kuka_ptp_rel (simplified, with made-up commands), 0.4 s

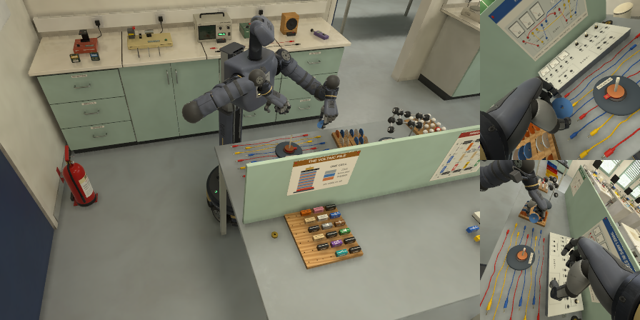R joints 133 76 -93 132 -67 76 -150, 358 -210 349, -6 9 -99, 84 54 0, 40, tips 15 9 116, 15 85 117, 7 43 74, -10 40 66, -22 39 60. L joints 51 25 -33 115 62 -99 17, 481 66 190, -12 -6 -99, -70 72 4, 29, tips 15 -16 124, 15 -76 125, 6 -44 64, -10 -42 57, -22 -41 52. Torso joints 712. Base. Camera 1008 -1283 1238, -45 56 -70, 76 65 3

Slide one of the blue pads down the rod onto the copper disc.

L: PTP_REL {A1 -5.54, A2 -6.23, A3 1.17, A4 -0.01, A5 6.65, A6 2.76, A7 6.74}
L: GRIP(14.3)
